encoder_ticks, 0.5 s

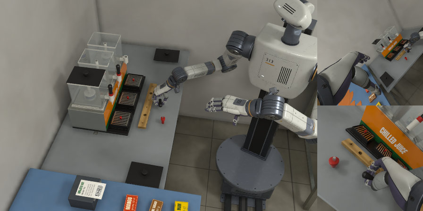R joints -33 13 44 118 17 -64 31, 254 -555 43, 6 4 -100, 54 -84 0, 16, tips 15 32 124, 24 63 125, 7 63 125, -10 40 59, -21 40 54. L joints 84 7 -42 69 97 -82 -31, 573 -88 525, 0 -36 -93, 0 93 -36, 96, tips 15 12 123, 21 -106 124, 4 -106 125, -13 -107 122, -28 -104 102. Torso joints 688. Base. Camera 1471 165 1527, -59 -35 -73, -52 85 1
1674,2193,2549,3389,2236,1314,2398,16,15,32,124,24,63,125,7,63,125,-10,40,59,-21,40,54,3007,2132,1570,2831,3148,1119,1701,96,15,12,123,21,-106,124,4,-106,125,-13,-107,122,-28,-104,102,688,0,0,2048

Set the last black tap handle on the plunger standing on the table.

1670,2198,2567,3382,2301,1330,2389,1,16,46,120,23,56,123,6,57,123,-11,42,57,-21,41,51,3007,2132,1570,2832,3147,1119,1701,96,15,12,123,21,-106,124,4,-106,125,-13,-107,122,-28,-104,102,688,0,0,2048
